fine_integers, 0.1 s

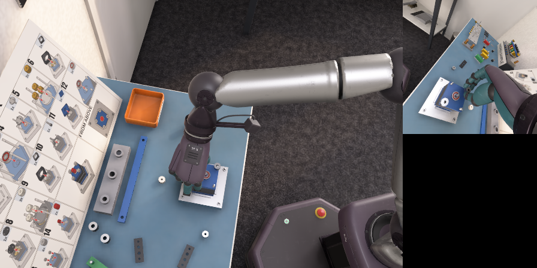R 490 -233 108, 0 -1 -100, 48 88 -1, 7, tips 15 35 124, 24 55 126, 6 58 125, -10 42 56, -22 42 51. Base. Camera 584 14 925, -15 -40 -91, -97 24 6
49037,-23261,10792,7834,30359,-126,701,1455,3486,12430,2448,5535,12562,647,5839,12454,-968,4239,5603,-2185,4182,5100,0,0,0

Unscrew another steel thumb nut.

49130,-23392,10799,-2618,31298,53,0,1456,4368,12151,2310,5122,12419,615,5525,12305,-980,4222,5607,-2156,4182,5097,-6,7,0
